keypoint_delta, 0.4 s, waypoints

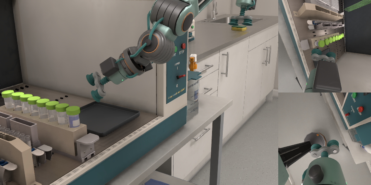R 318 155 1113, -21 93 -31, -70 8 71, 40. L -119 261 810, -81 56 17, -30 -65 70, 40. Camera 447, -1 32 95, 100 2 0

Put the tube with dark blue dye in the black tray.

R500585500 L499499500
